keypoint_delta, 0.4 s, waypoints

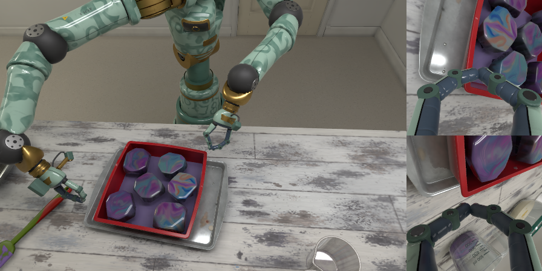R -286 508 211, 56 77 -30, 80 -60 -4, 0, tips 0 -8 94, 0 1 92. L 1 499 331, -40 74 -55, -89 -47 2, 0, tips 0 7 94, 0 -1 92. Camera 1463, -4 80 59, 100 5 0

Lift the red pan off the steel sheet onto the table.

R488518496494503492517481489t500494503i500512505 L502525500477483497505499492t500507503i500488504
